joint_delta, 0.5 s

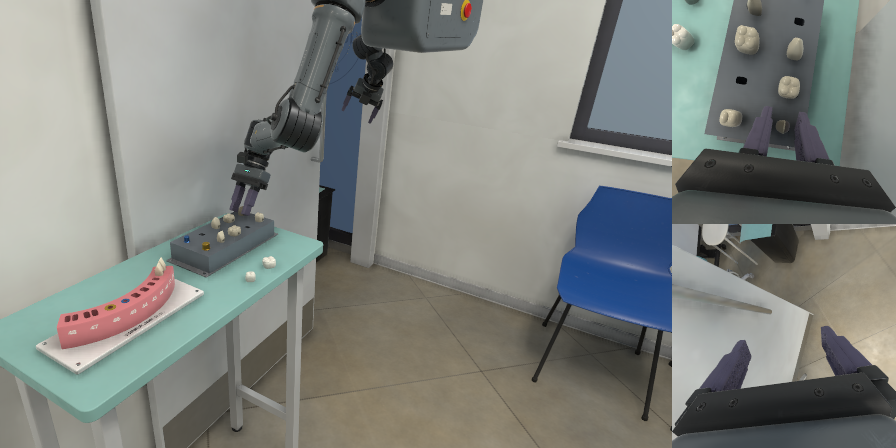R joints 85 35 -126 132 -84 -58 77, 360 -243 264, 51 -19 -84, -77 -54 -35, 94. L joints -6 28 -27 94 -21 -96 -29, 311 336 70, -10 51 -85, 98 19 0, 32. Torso joints 696. Base. Camera -683 1121 618, 57 -70 -42, -76 -65 6

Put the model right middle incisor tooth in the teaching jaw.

L499500501501500500500468 B500500500
